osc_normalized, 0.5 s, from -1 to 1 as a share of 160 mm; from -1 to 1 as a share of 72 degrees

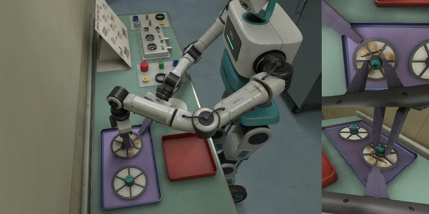R 531 205 901, 56 62 -56, 74 -67 0, 0. L 598 261 921, 0 0 -100, -23 97 0, 38. Camera 497 879 1813, -5 -66 -75, -100 8 0

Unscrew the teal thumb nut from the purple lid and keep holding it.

[0.000, 0.000, 0.000, 0.000, 0.000, 0.000, 1.00, -0.002, 0.001, -0.003, 0.001, 0.000, 0.097, 0.71]
